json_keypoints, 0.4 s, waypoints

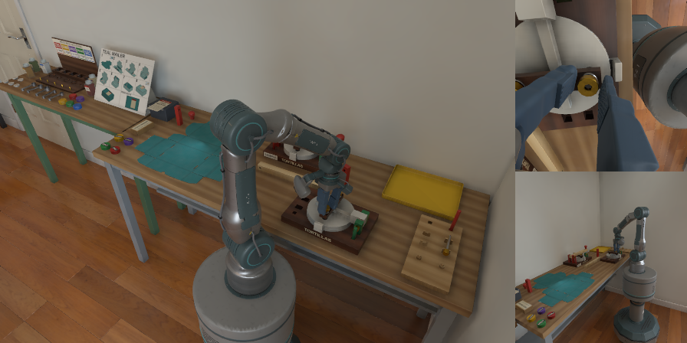R 319 -93 105, -5 2 -100, -95 30 5, 33. Base. Camera -508 -497 987, 60 50 -62, 63 -78 -2
{"arm": {"points": [324.6, -95.9, 225.2, 343.7, -101.2, 103.9, 293.4, -85.2, 106.8]}, "base": [0.0, 0.0, 0.000]}

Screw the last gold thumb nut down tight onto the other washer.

{"arm": {"points": [327.1, -101.5, 225.2, 344.0, -91.7, 103.9, 298.3, -118.1, 106.9]}, "base": [0.1, -0.1, 0.000]}
